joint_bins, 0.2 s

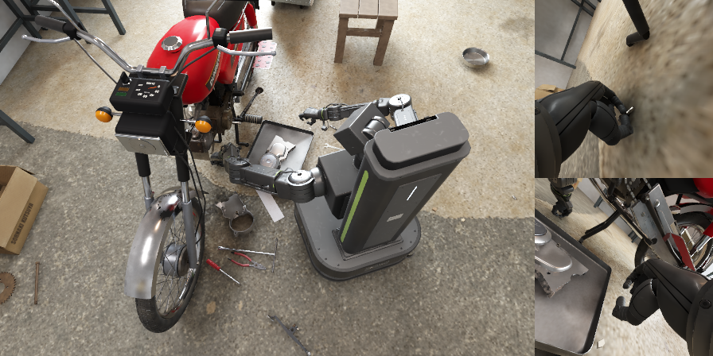R joints 72 29 -102 86 27 -18 54, 583 10 132, 24 24 -94, 65 68 34, 8, tips 14 25 90, 15 54 92, 5 36 63, -8 34 56, -18 33 50. L joints 62 45 -105 48 44 -44 77, 560 507 -1, -16 19 -97, -76 -65 0, 0, tips 14 -31 90, 16 -46 91, 6 -38 54, -8 -35 49, -18 -34 44. Torso joints 15. Base. Camera -436 403 1551, 47 -7 -88, -28 -96 -7

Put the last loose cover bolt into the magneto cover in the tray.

128 128 128 128 128 128 128 25 128 128 128 128 128 128 128 128 128 128 128 128 128 128 128 128 127 128 128 128 127 128 3 128 130 128 128 126 128 128 128 128 128 128 128 128 128 128 128 128 128 128
